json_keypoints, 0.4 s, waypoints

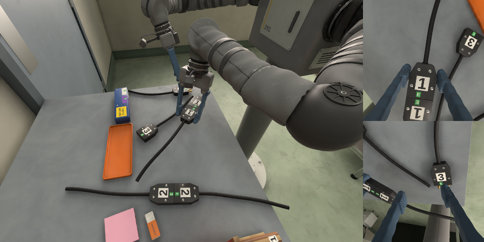R 453 -75 116, -24 32 -92, -11 -95 -30, 73. L 473 133 81, 20 16 -97, 71 -70 3, 53. Camera 612 532 507, -19 -65 -74, -96 27 1
{"right": {"points": [481.4, -113.9, 225.9, 458.1, -31.3, 130.1, 447.5, -119.0, 101.9]}, "left": {"points": [448.8, 113.8, 196.9, 498.9, 106.8, 82.1, 446.8, 158.4, 79.6]}}

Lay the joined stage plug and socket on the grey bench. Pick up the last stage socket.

{"right": {"points": [487.4, -97.3, 205.7, 455.9, -48.5, 90.9, 456.8, -141.2, 88.7]}, "left": {"points": [449.0, 110.8, 138.7, 494.2, 110.5, 23.1, 449.0, 155.3, 22.8]}}
